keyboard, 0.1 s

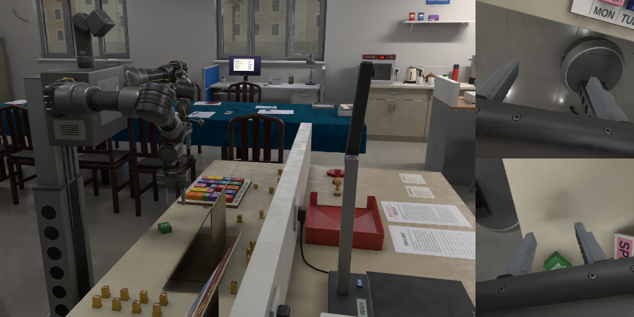R -237 598 1508, 2 99 17, 99 0 -12, 54. L -259 535 2027, 1 100 -1, -21 0 -98, 95. Base. Camera 678, 0 28 96, 100 0 0

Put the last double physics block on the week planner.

R> a6 f3 s19 i1 q7
